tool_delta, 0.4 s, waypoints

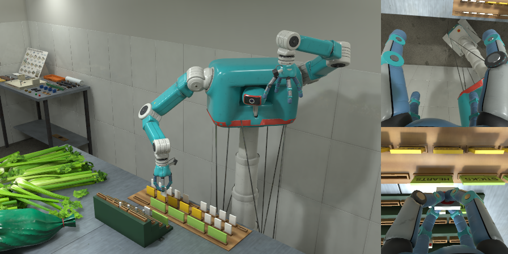R -122 942 1644, 1 100 -3, 8 -3 -100, 5, tips 0 -8 122, 9 0 122, 0 10 122, -10 0 123. L 365 442 1504, 0 100 0, -99 0 -14, 126, tips 0 73 123, 73 0 123, 0 -73 123, -73 0 123. Base. Camera 1063, 0 36 93, 100 -1 0

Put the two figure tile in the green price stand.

R407514512499500500495t500528475i463500462m500462462r539500460 L500500500 B500500500
